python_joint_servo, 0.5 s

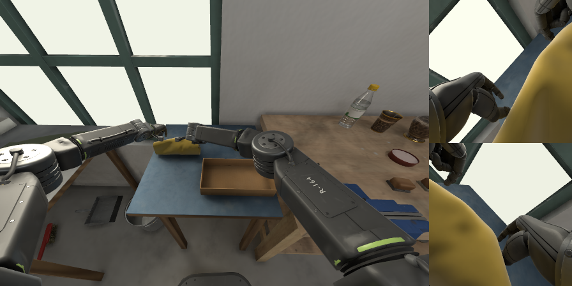R joints 82 -5 -105 48 -137 51 -105, 696 69 48, 22 -2 -97, 97 5 22, 11, tips 13 23 104, 13 56 105, 5 37 60, -8 34 52, -18 33 48. L joints 85 39 -106 68 61 -25 39, 712 239 48, 23 -2 -97, -95 22 -22, 11, tips 13 -23 104, 13 -56 105, 5 -37 60, -9 -34 54, -19 -34 47. Torso joints 667. Base. Camera 138 -1 542, 73 -3 -69, -4 -100 0
right.servo_j([1.434, -0.087, -1.828, 0.838, -2.396, 0.892, -1.831])
right.gripper.move(0.011)
right.move_thumb(0.013, 0.023, 0.104)
right.move_index(0.013, 0.056, 0.105)
right.move_middle(0.005, 0.037, 0.060)
right.move_ring(-0.008, 0.034, 0.052)
right.move_little(-0.018, 0.033, 0.048)
left.servo_j([1.480, 0.683, -1.851, 1.184, 1.070, -0.440, 0.677])
left.gripper.move(0.011)
left.move_thumb(0.013, -0.023, 0.104)
left.move_index(0.013, -0.056, 0.105)
left.move_middle(0.005, -0.037, 0.060)
left.move_ring(-0.009, -0.034, 0.054)
left.move_little(-0.019, -0.034, 0.047)
torso.move(0.667)
base.move(0.000, 0.000, 0.000)

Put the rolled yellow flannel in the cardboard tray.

right.servo_j([1.403, -0.088, -1.746, 0.807, -2.439, 0.903, -1.890])
right.gripper.move(0.012)
right.move_thumb(0.013, 0.022, 0.104)
right.move_index(0.012, 0.057, 0.105)
right.move_middle(0.005, 0.037, 0.062)
right.move_ring(-0.008, 0.034, 0.056)
right.move_little(-0.018, 0.033, 0.049)
left.servo_j([1.514, 0.675, -1.850, 1.149, 1.180, -0.453, 0.574])
left.gripper.move(0.013)
left.move_thumb(0.012, -0.021, 0.105)
left.move_index(0.012, -0.057, 0.105)
left.move_middle(0.005, -0.037, 0.063)
left.move_ring(-0.009, -0.034, 0.055)
left.move_little(-0.018, -0.034, 0.048)
